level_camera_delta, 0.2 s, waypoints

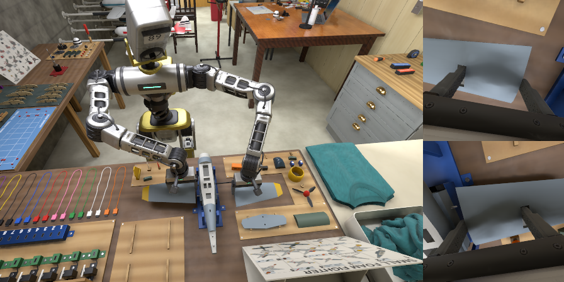R -121 778 459, 0 100 1, -99 0 -11, 97. L 152 836 479, 0 100 1, -100 0 -9, 97. Base. Camera 851, 0 72 69, 100 0 0

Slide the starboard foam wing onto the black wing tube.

R500500500500500500499 L503474486500500500499 B500500500
